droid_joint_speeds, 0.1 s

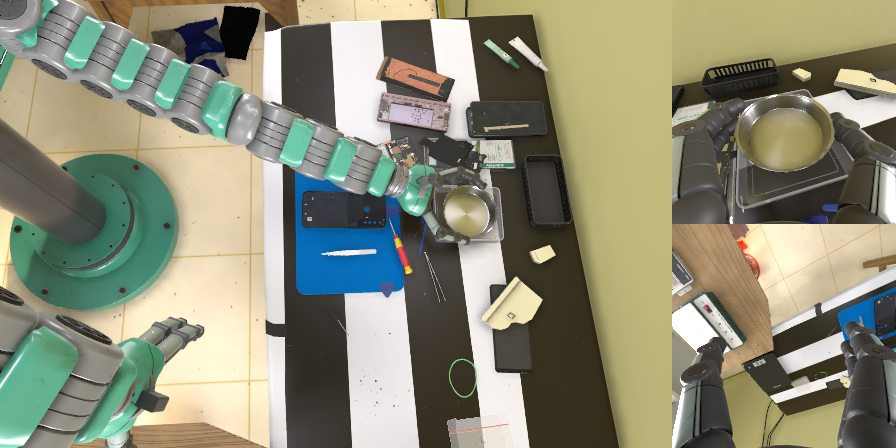R joints 21 14 -2 12 3 31 -96, 669 -410 1028, 0 0 -100, 21 98 0, 126, tips 0 -75 146, 12 74 147, -12 74 147. L joints -29 37 9 -3 -22 4 115, 1070 -21 740, 93 -8 -36, -12 -99 -10, 94, tips 0 58 145, 12 -50 147, -12 -55 146. Camera 874 -383 1651, -5 31 -95, 99 16 0

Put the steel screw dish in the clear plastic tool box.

[0.00, 0.00, 0.00, 0.00, 0.00, 0.00, 0.00, 0.00, 0.000, 0.000, 0.000, 0.000, 0.000, 0.000, 0.000, 0.000, 0.000, 0.00, 0.00, 0.00, 0.00, 0.00, 0.00, 0.00, 0.27, 0.000, 0.010, -0.010, 0.000, 0.000, 0.000, 0.000, -0.020, -0.010]
